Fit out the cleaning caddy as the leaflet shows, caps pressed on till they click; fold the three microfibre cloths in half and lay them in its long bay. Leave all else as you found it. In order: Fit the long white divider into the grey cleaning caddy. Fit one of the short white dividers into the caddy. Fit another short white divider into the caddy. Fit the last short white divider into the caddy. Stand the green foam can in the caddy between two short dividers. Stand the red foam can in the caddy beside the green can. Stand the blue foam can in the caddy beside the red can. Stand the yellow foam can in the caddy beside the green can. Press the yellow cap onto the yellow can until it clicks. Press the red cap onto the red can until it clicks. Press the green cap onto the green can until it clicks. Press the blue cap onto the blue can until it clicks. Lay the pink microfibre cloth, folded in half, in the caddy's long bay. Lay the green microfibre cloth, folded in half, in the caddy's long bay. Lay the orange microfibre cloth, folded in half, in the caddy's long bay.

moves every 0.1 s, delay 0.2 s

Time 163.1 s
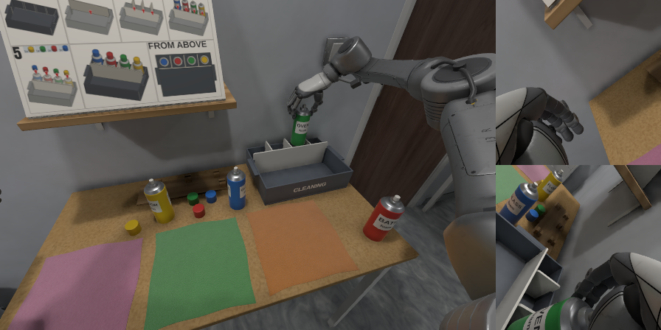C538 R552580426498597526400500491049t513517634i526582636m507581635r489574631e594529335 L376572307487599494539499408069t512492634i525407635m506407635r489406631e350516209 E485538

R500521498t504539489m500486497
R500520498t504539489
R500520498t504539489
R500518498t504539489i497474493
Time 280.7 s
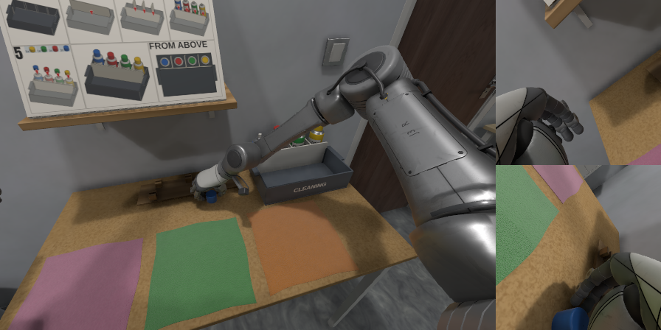C538 R468628371496594534401500488047t513519634i525582635m507582635r488583631e561527344 L376573307488599494539499408069t512492634i525407635m506407635r489406631e351516210 E485538

hold
Rt500503500i500497500m500497500r500497500
Rt501506500i500493500m500494500r500493500
Rt501509500i500490500m500491500r500490500
Rt502510500i500489500m500489500r500489500
Rt502510500i500489500m500489500r500489500
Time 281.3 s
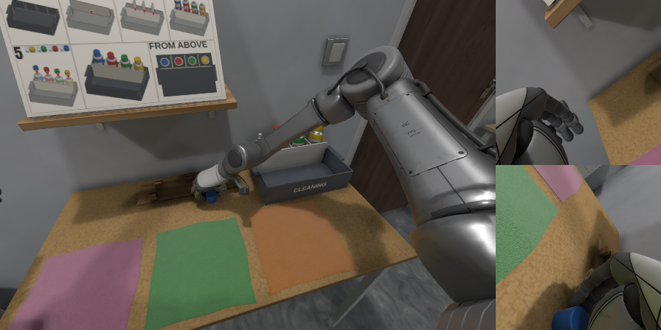C538 R468628371496594534401500488036t514524634i525576635m507577635r488577631e561527344 L376573307488599494539499408069t512492634i525407635m506407635r489406631e351516210 E485538

Rt500505499i499496499m500499500r500495500
Rt502520494i498490496m499497497
Rt504534487i498484493m499494496
R501499499t504537486i498479493m499491496
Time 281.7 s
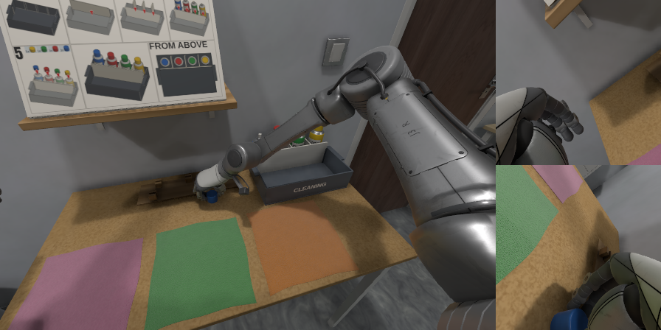C538 R468628371496594534401500488031t514525635i525572636m507573636r489568631e561527344 L376573307488599494539499408069t512492634i525407635m506407635r489406631e351516210 E485538

Rt504535486i497476492m500488496
Rt503534487m500487496r500499500
Rt503533487
Rt503534487
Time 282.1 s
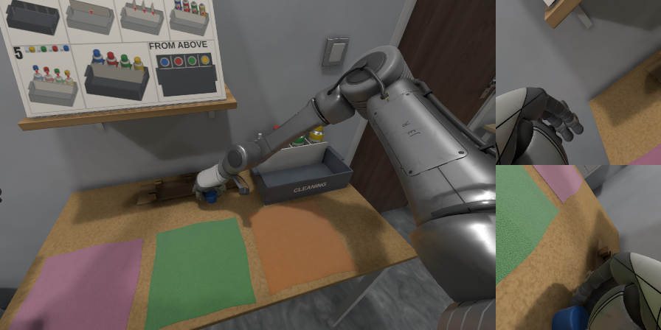C538 R468628371496594534401500488029t515529633i524574636m506574635r488568631e561527344 L376573307488599494539499408069t512492634i525407635m506407635r489406631e351516210 E485538

R501496499t503534487
R502489499t503534487
R504481498t503534487
R506475497t503534487
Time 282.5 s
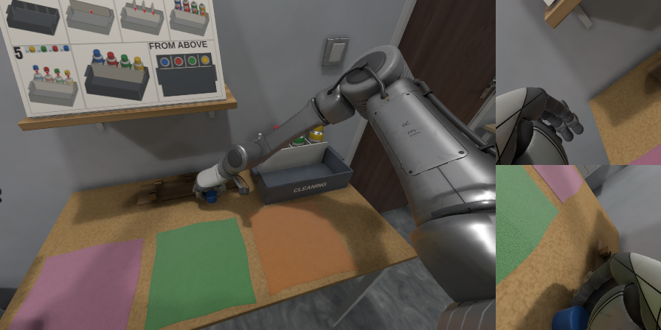C538 R468627371496594534401500488029t515529634i524574636m506574635r489567631e561525343 L376573307488599494539499408069t512492634i525407635m506407635r489406631e351516210 E485538

R512473498t503534487
R520475497t503534487
R528476497500501500500t502534487
R531477497t502534487
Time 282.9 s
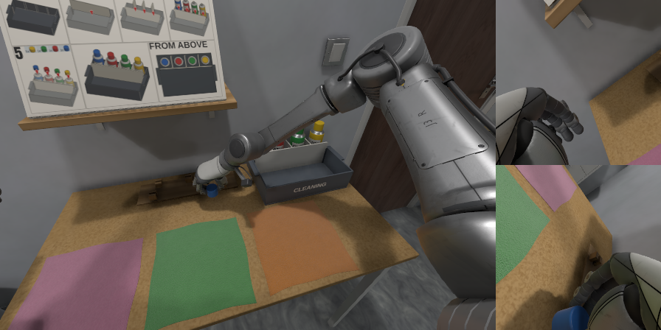C538 R472617370495594535401500488029t515529634i524574636m506574635r489567631e568517340 L376573307488599494539499408069t512492634i525407635m506407635r489406631e351516210 E485538

R532478497499501500500t502534487
R533477497t502534487
R533478497500501499500t502534487
R532478497t502534487
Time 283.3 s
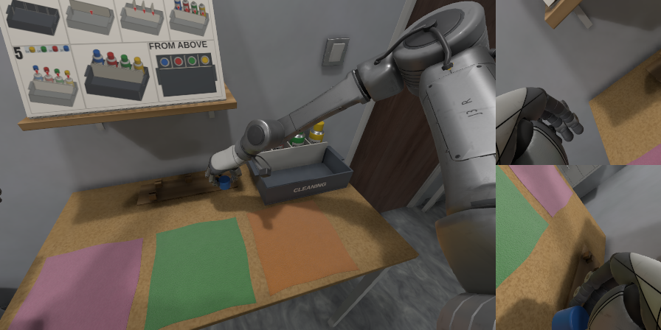C538 R485607369496594534401499489029t515529634i524574636m506574635r489567631e582511334 L376573307488599494539499408069t512492634i525407635m506407635r489406631e351516210 E485538

R530478501499501500500t502534487e532499485
R528479508499502500500t502534487e530505487
R525481517t501534487e523507491
R521482524t501534487
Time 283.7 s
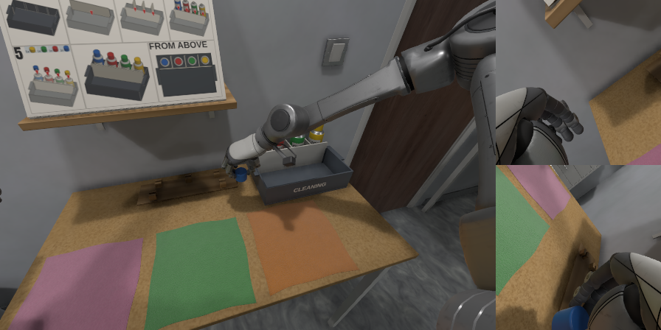C538 R498597369496594534400499491029t515529634i524574636m506574635r489567631e596508327 L376573308488599494539499408069t512492634i525407635m506407635r489406631e351517210 E485538

R519483527500501500500t501534487
R519482528500502500500t501534487
R519482528t501534487
R518482528t501534487
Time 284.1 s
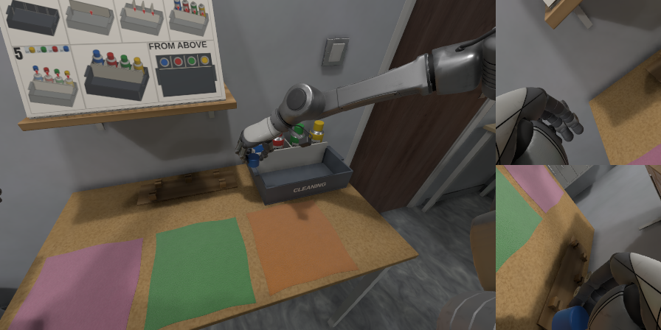C538 R507590379497594534400499492029t515529634i524574636m506574635r489567631e602512324 L375573308488599494539499408069t512492634i525407635m506407635r489406631e350516210 E485538

R515485529501501500500t501534487
R510490531t501534487
R503495534500501499500t501534487
R497499536t500534487
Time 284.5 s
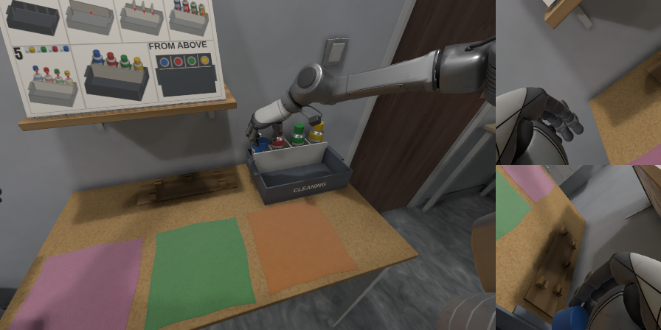C538 R514583392497594534400499494029t515529634i524574636m506574635r489567631e602514326 L375573308487599494539499408069t512492634i525407635m506407635r489406631e350516210 E485538

R495501534t500534487
R496502529t500534487
R497501522t500534487
R498500516t500534487
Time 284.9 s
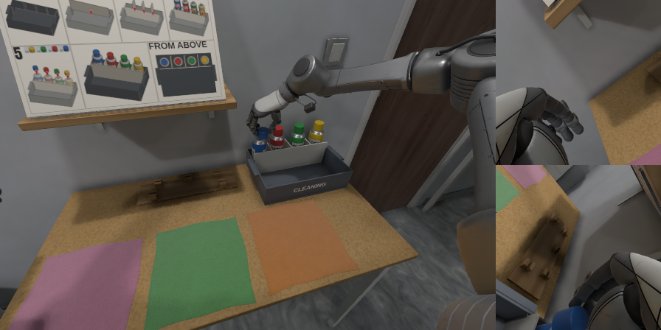C538 R513583408498594533400500494029t515529634i524574636m506574635r489567631e594519332 L376573307487599494539499408069t512492634i525407635m506407635r489406631e351516210 E485538

R499499510t500534487
Rt500534487
Rt500534487
R501499499t499534487
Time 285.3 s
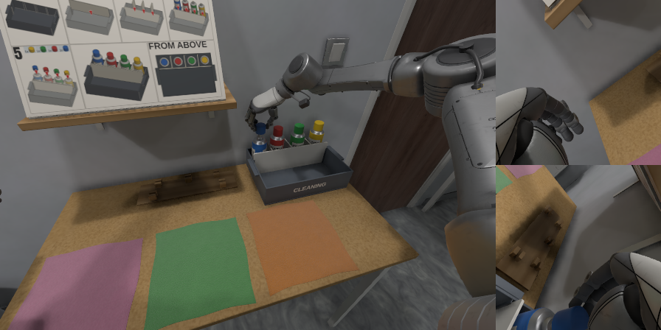C538 R512583414498594533400500494029t515529634i524574636m506574635r489567631e590521335 L376573307487599494539499408069t512492634i525407635m506407635r489406631e351516210 E485538

Rt499533487
R500501499500500501500t499533487
R500502500500500502500t499533487i498476492
R501503501500500503500t499534487
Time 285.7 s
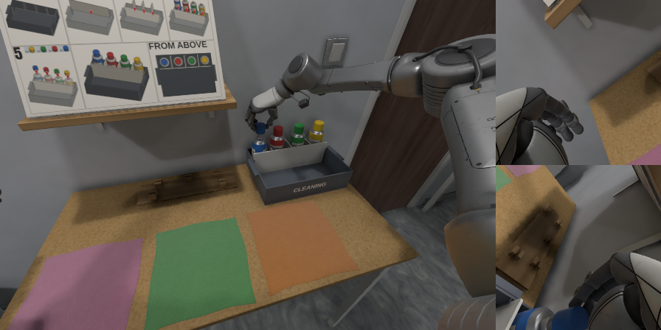C538 R512584414498594534400500494029t515529634i524574636m506573635r489567631e590522335 L376573307487599494539499408069t512492634i525407635m506407635r489406631e351516210 E485538

R501504501499500503500t499534487
R501504500t499533487i498476492
R500504499t499533487
R500503499t499533487
